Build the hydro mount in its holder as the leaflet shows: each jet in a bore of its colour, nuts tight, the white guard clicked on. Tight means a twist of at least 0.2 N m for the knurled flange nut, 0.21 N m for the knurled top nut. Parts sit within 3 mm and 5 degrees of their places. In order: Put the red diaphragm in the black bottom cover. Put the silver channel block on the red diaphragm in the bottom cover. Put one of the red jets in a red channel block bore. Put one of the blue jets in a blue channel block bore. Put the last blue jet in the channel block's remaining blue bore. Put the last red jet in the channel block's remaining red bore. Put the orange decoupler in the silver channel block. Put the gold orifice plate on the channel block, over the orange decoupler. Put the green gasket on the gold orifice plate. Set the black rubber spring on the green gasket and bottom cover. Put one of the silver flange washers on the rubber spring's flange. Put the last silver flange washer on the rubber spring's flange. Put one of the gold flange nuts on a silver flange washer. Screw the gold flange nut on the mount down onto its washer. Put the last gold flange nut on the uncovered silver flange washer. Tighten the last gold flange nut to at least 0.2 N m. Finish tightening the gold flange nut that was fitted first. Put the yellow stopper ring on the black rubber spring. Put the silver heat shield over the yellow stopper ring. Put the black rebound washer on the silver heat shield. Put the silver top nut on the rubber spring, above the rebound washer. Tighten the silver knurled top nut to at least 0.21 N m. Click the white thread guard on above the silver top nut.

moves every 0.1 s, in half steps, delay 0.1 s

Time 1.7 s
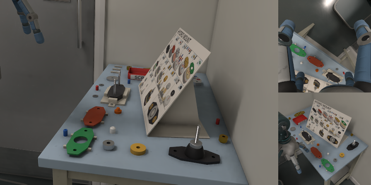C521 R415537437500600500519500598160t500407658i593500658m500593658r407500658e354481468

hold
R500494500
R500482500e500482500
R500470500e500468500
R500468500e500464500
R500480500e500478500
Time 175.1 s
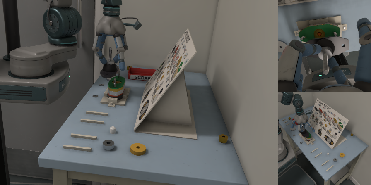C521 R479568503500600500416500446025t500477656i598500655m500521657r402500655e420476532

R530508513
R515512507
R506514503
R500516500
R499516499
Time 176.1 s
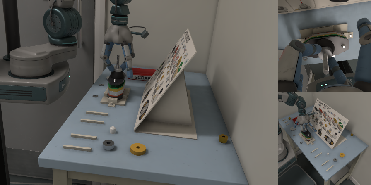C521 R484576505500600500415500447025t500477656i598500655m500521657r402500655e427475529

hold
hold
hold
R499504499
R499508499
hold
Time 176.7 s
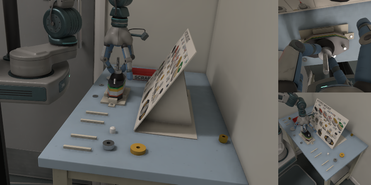C521 R484577505500600500415500447025t500477656i598500655m500521657r402500655e427475529

R500500500
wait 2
R500500500t500505498m500491496
Rt500500499m500499500
Rt500498500m500502500
Rt500496500m500504500
Rt500496500m500505500
hold
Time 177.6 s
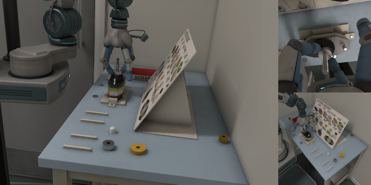C521 R484578505500600500415500447033t500473656i598500655m500525657r402500655e427475529

Ri511500494m500504500r488500494
Rt500499501i515500491m500503500r483500490
Rt500499501i519500488r481500487
Ri515500490r486500489
Ri511500492m500501500r490500492
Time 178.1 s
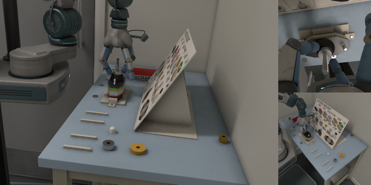C521 R484578505500600500415500447040t500470657i616500644m500529657r382500643e427475529

Ri507500494r494500495
Ri504500496
R501496499
R501478499r499500499
R500458500
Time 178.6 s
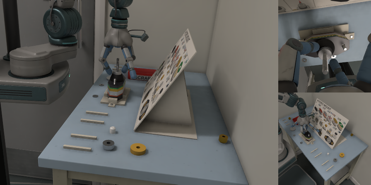C521 R484576505500600500415500447040t500470657i623500638m500530657r377500639e427475529

R499432501i501500500
R499416501500498500500t500506500m500494500
R497424503500488500500t500512500m500488500
R496448507501478501500t500512500m500488500
R494478511501470501500t500501499m500498499
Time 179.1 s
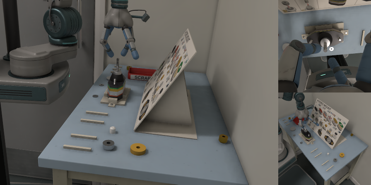C521 R483559506501600500420500440021t500480658i624500638m500521658r376500638e418476533

R494498511501464501500t500505498i498500501m500492497r503500502
R490508513500462500500t500502499i499500500m500497499r501500500
R490510513500462500500t500508498i497500502m500490497r503500503
R491510514500462500500t500509496i495500504m500487494r504500503
R493512513500462500500t500509495m500486492r506500505e496494504
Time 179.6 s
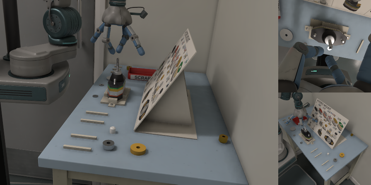C521 R481560509500600500444500417004t500488655i621500640m500511654r379500640e416476533

R493512513500462500500t500496502i503500498m500504502r498500498
R489512514500464500500t500498502i501500500m500502502r499500500
R493512513500464500500t500494503i504500497m500508504r495500496
R493514513500462500500t500502499i498500502m500498499r501500501
R491514514500462500500t500498501i502500498m500503502r498500498
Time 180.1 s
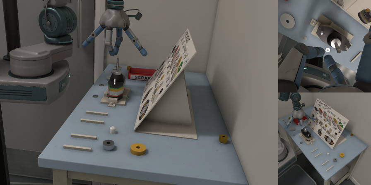C521 R479564513500600500476500403007t500486656i622500640m500512654r378500640e414475534

R490514513500462500500t500504499i499500501m500495498r501500501
R490516513500464500500t500507497i496500503m500490495r506500505
R491514514500464500500t500508496i493500506m500488494
R491514514500462500500t500496502i502500498m500505503r497500497
R493514513500462500500t500494504i505500495m500509506
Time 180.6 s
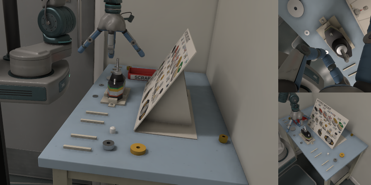C521 R477567517500600500510500401000t500490654i618500643m500507653r382500644e412476534

R491514511500464500500m500509505
R490514513500464500500i503500497r497500497
R491514514500462500500t500499500
R491516514500462500500
R493516513500464500500
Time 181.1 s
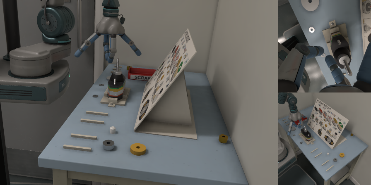C521 R474571520500600500543500410011t500485657i624500638m500515657r376500638e411476534

R490518513500464500500
R490520513500462500500
R493522513500462500500
R493524513500464500500
R490524513500464500500
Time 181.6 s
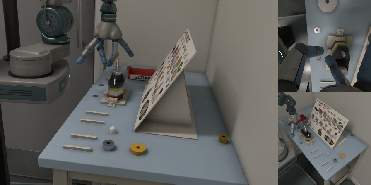C521 R473576523500600500569500427012t500485657i624500638m500515657r376500638e410476534

R490524513500462500500
R491524514500462500500
R493524513500464500500
R491522514500464500500
R490522513500462500500
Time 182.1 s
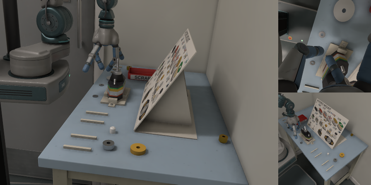C521 R470583527500600500591500458012t500485657i624500638m500515657r376500638e412475533

R490524513500462500500
R490524513501464499500e507504501
R491524514501464499500e508502503
R493522513500464500500e508504500
R493520513500466500500e510502502
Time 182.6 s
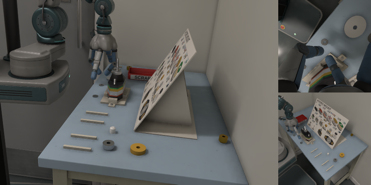C521 R467590531500600500600500491012t500485657i624500638m500515657r376500638e415475533

R494518508500472500500
R493512507500480500500
R497506503500490500500
hold
hold
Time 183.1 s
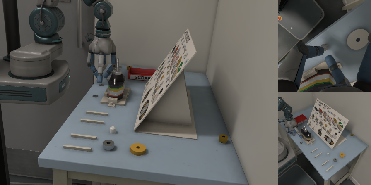C521 R466593532500600500600500506012t500485657i624500638m500515657r376500638e416476534

R500500500500500500500
hold
R501512499
R501528499
R501540499
R501538499e534510500
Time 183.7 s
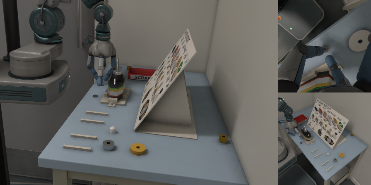C521 R467598532500600500600500506012t500485657i624500638m500515657r376500638e422476533

R500528500e520510500
Re507506501
hold
Rt500504500m500496500
hold
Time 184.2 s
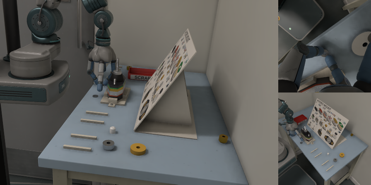C521 R467601532500600500600500506011t500485657i624500638m500515657r376500638e424478533

Rt500504500m500496500
Rt500505500m500495500
Rt500505500m500495500e494506497
Rt500505500m500495500
Rt500503498m500497498
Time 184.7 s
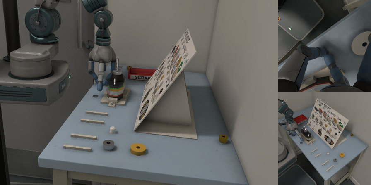C521 R467600532500600500600500506002t500490658i624500638m500511659r376500638e423478533

Rt500507495i497500503m500489493r502500502
Rt500511493i495500505m500483489r505500504
Rt500513493i493500506m500481489r507500506
Rt500513493i493500505m500481489r507500505
R500504500i493500505r507500505
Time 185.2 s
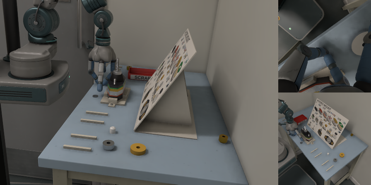C521 R467601532500600500600500506002t500489658i619500643m500511658r381500642e423478533

R500498500i493500505r507500505
R500490500i493500505r507500505
R500478497i493500505r506500504e473500495
R501470496i493500504r507500504e466500494
R501462496i493500504r506500504
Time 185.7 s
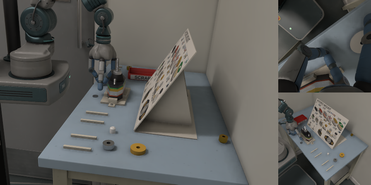C521 R467597532500600500600500506002t500490657i607500651m500511658r392500649e418478533

R509456494i492500504r505500503
R511448492500498500500i492500504r505500503
R511442486r506500503
R519436482
R527434476499498501500r504500503
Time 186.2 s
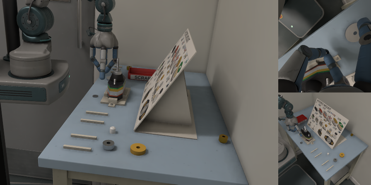C521 R470582529500600500600500507000t500491657i598500655m500510658r400500654e410476533

R534434466499496501500r503500502
R543440458
R549464452500496500500
R549494452500496500500
R539520462
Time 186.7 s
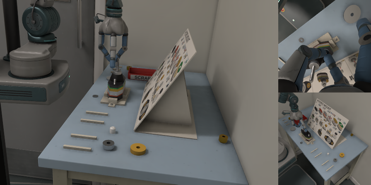C521 R480571518500600500599500511001t500491657i598500656m500511658r403500656e416476532

R526530475500498500500
R513522487
hold
hold
hold
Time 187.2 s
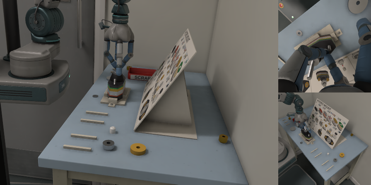C521 R484575515500600500599500512001t500491657i598500656m500511658r403500656e422477530

hold
hold
R499498501
hold
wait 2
R507510510
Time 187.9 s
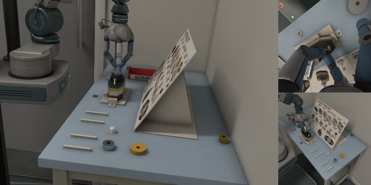C521 R484575515500600500599500512001t500491657i598500656m500511658r403500656e422477531

R513518519
R511522514
R504522504
R500522500
R500522500
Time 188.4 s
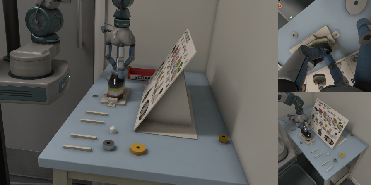C521 R486580518500600500599500512001t500491657i598500656m500511658r403500656e425478530

R500522500
R500526500
R500526500
hold
hold
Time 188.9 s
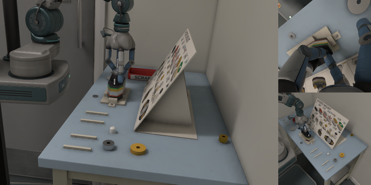C521 R486583518500600500599500512001t500491657i598500656m500511658r403500656e427478530

R500504500t500509495m500486492
Rt500503499m500495498
R500504500t500499500m500501500
Rt500497500m500503500
Rt500495500m500505500
R500502500t500494500i512500493m500506500r487500493
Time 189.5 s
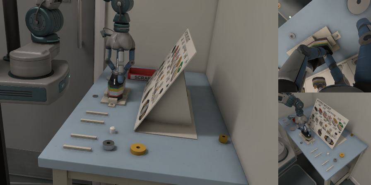C521 R486583518500600500599500512006t500488657i598500656m500513658r403500656e427478530

Ri515500491m500506500r485500491
Rt500498500i519500488r482500488
R500490500i515500490r486500490
R500474500i511500492m500499500r488500491
R496458501i507500495r492500494
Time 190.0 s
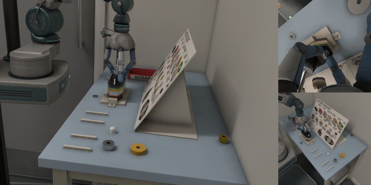C521 R486582518500600500599500512017t500483657i618500643m500519658r383500644e426478530

R486448503i505500496r495500496
R472456505
R455476508
R449506511
R453536509
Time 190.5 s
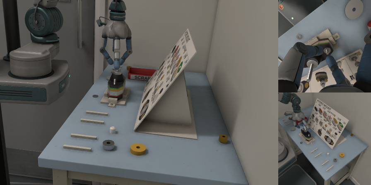C521 R480573519500600500599499512015t500483657i624500638m500517658r376500638e416476532

R462550507
R473548504
R483534503e503506492
hold
hold
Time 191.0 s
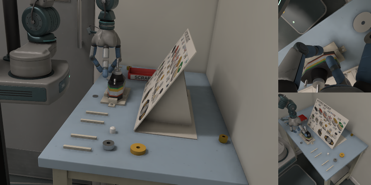C521 R471583521500600500599500512015t500483657i624500638m500517658r376500638e413476532

hold
hold
R500500500
B499500505
B497500514
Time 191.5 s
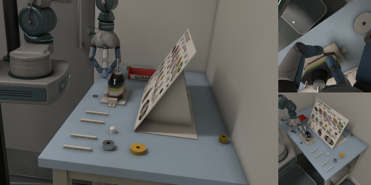C521 R471583521500600500599500512015t500483657i624500638m500517658r376500638e413476531

B495500526
B492500537
R499500501 B490500546
B489499554
B487499561
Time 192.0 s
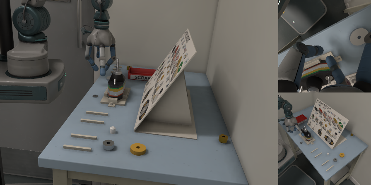C521 R463583530500600500597500524015t500483657i624500638m500517658r376500638e402476534

B486499566
B485499571
R500500500 B484499576
B483499579
B483499580
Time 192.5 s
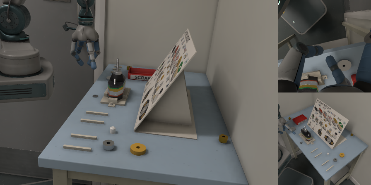C521 R442583546500600500587500549015t500483657i624500638m500517658r376500638e382476533

B483499580
B483499578
B484499575
B485499571
B486499565
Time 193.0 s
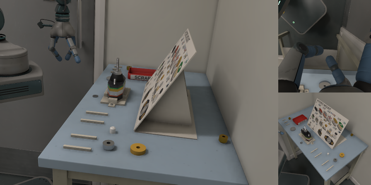C521 R415583556500600500569500572015t500483657i624500638m500517658r376500638e362476527

B487499557
B489499549
B491499540
R503500500 B493500531
B496500520
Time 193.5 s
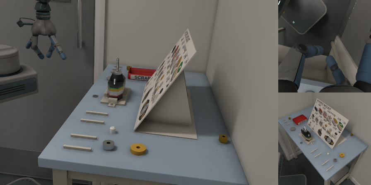C521 R397583558500600500554500584015t500483657i624500638m500517658r376500638e351476520

B498500510
B499500500
B500500491
B500500480
B499500470
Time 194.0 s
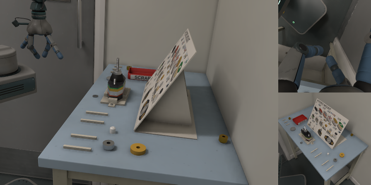C521 R395583558500600500553500585015t500483657i624500638m500517658r376500638e351476520

R503500500 B499500461
B499500454
B499500446
R501500499 B498500439
B498500433
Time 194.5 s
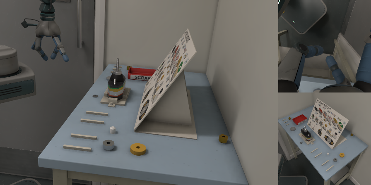C521 R408583552500600500567500574015t500483657i624500638m500517658r376500638e359476522

B498500429
B498500425
B498500421
B498500419
B498500418
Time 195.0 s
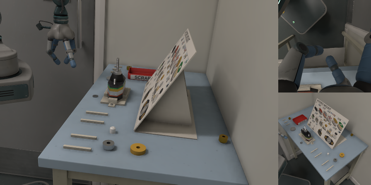C521 R424583539500600500583500556015t500483657i624500638m500517658r376500638e368476522

B497500419
B497500421
B498500423
B498500427
B498500432
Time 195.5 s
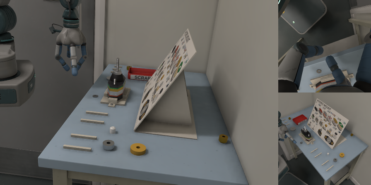C521 R440583517500600500597500526015t500483657i624500638m500517658r376500638e382476519

B498500438
B499500445
B499500453
B499500462
R499500501 B499500470
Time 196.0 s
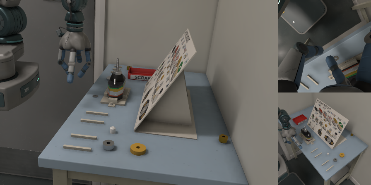C521 R446583500500600500600500505015t500483657i624500638m500517658r376500638e389476515

B499500479
B499500488
B503500497
B516500501
B531500502
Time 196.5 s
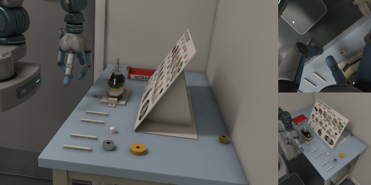C521 R447583496500600500600500499015t500483657i624500638m500517658r376500638e393476514

B542500501
R503500500 B545500501
B539500501
B525500501
hold
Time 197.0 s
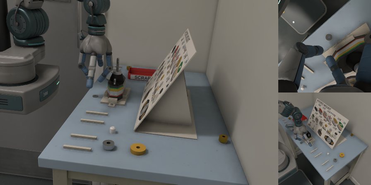C521 R469584494500600500600500499015t500483657i624500638m500517658r376500638e413476512

hold
hold
hold
hold
hold
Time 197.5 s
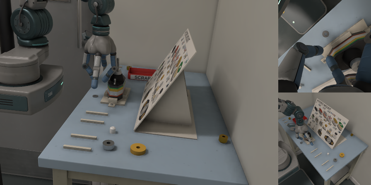C521 R470583494500600500600500499015t500483657i624500638m500517658r376500638e413476512

hold
hold
R500490500
R500484500
R500492500
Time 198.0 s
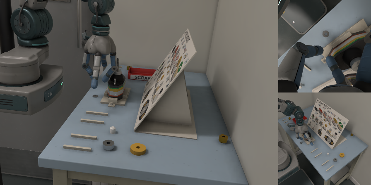C521 R469583494500600500600500499015t500483657i624500638m500517658r376500638e413476512

R500504500
R500508500
hold
hold
hold
